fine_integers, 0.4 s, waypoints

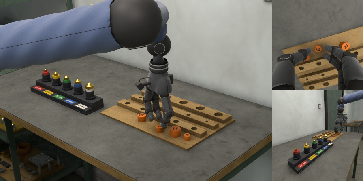R 677 -414 60, 2 4 -100, 23 97 5, 40, tips 0 -32 177, 15 30 178, -15 31 179. Camera -223 -1445 751, 57 72 -39, 78 -63 -4
67741,-41364,5963,3696,31050,693,3974,0,-3176,17659,1517,3019,17790,-1517,3077,17857

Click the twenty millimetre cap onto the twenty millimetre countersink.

67650,-41378,5255,3690,31048,704,2952,0,-2676,17659,1517,2519,17790,-1517,2477,17757
